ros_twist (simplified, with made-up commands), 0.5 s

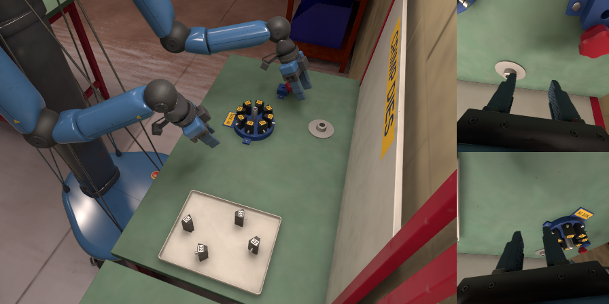R 461 51 120, 32 40 -86, -75 67 3, 34. L 617 402 87, 53 -1 -85, -2 100 -3, 54. Camera 788 -462 800, -30 56 -78, 88 47 0

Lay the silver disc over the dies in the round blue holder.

right_twist: {linear: {x: -0.005, y: -0.200, z: 0.037}, angular: {x: -0.05, y: 0.00, z: -0.68}}
right_gripper: {position: 0.034}
left_twist: {linear: {x: 0.144, y: -0.087, z: -0.062}, angular: {x: 0.01, y: -0.16, z: -0.55}}
left_gripper: {position: 0.054}
